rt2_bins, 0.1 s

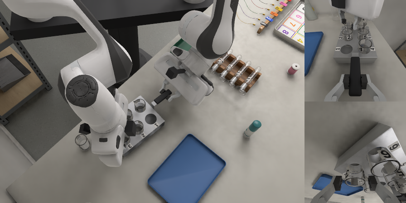R 770 -55 867, 5 20 -98, -97 23 0, 50. L 646 103 861, 45 -76 -47, -86 -51 0, 20. Camera 1028 -18 1589, -44 9 -89, 17 99 1

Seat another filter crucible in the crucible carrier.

0 128 126 134 125 127 141 97 128 128 128 128 128 128 255
